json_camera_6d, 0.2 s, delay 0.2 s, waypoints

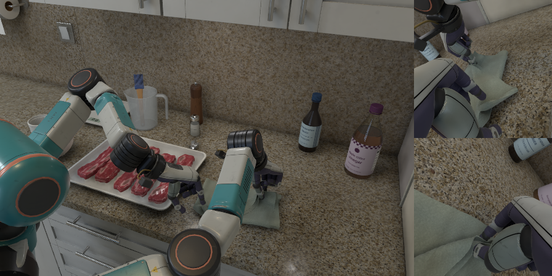R 161 164 984, 8 95 31, 61 -29 73, 0, tips 17 47 121, 17 61 122, 7 34 72, -8 28 64, -17 31 56. L -38 174 898, 23 89 40, -92 34 -22, 22, tips 15 -19 122, 15 -76 123, 6 -37 87, -9 -32 78, -18 -32 70. Camera 698, 0 -85 -53
{"right": {"position": [0.161, 0.164, 0.984], "rotation": [-0.785, -0.137, 0.604, 0.614, -0.293, 0.733], "gripper": 0.000, "thumb": [0.017, 0.047, 0.121], "index": [0.017, 0.061, 0.122], "middle": [0.007, 0.034, 0.072], "ring": [-0.008, 0.028, 0.064], "little": [-0.017, 0.031, 0.056]}, "left": {"position": [-0.038, 0.174, 0.898], "rotation": [0.334, 0.320, -0.887, -0.915, 0.336, -0.223], "gripper": 0.022, "thumb": [0.015, -0.019, 0.122], "index": [0.015, -0.076, 0.123], "middle": [0.006, -0.037, 0.087], "ring": [-0.009, -0.032, 0.078], "little": [-0.018, -0.032, 0.070]}}

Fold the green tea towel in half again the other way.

{"right": {"position": [0.162, 0.164, 0.986], "rotation": [-0.785, -0.137, 0.604, 0.614, -0.293, 0.733], "gripper": 0.000, "thumb": [0.021, 0.077, 0.101], "index": [0.021, 0.032, 0.110], "middle": [0.007, 0.033, 0.070], "ring": [-0.009, 0.028, 0.062], "little": [-0.016, 0.031, 0.057]}, "left": {"position": [-0.037, 0.174, 0.900], "rotation": [0.331, 0.317, -0.889, -0.917, 0.332, -0.223], "gripper": 0.022, "thumb": [0.015, -0.019, 0.122], "index": [0.015, -0.076, 0.123], "middle": [0.006, -0.037, 0.087], "ring": [-0.009, -0.032, 0.077], "little": [-0.018, -0.032, 0.070]}}
